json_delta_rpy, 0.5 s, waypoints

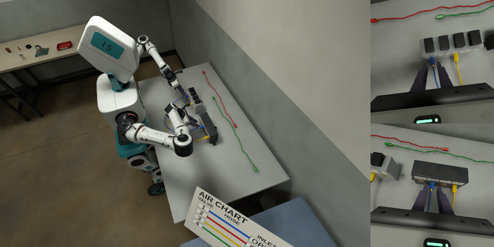R 440 -158 109, 57 -1 -82, 0 -100 0, 29. L 450 168 112, 38 0 -93, -1 -100 -1, 29. Base. Camera 221 -841 1102, 12 58 -81, 94 -32 -9

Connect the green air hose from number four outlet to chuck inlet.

{"right": {"position": {"x": 28.1, "y": -50.4, "z": 16.6}, "rotation": {"roll": -3.5, "pitch": -1.9, "yaw": -4.5}, "grip": 0.16}, "left": {"position": {"x": 16.6, "y": -19.1, "z": 38.0}, "rotation": {"roll": 0.7, "pitch": -1.7, "yaw": 2.2}, "grip": 0.21}}
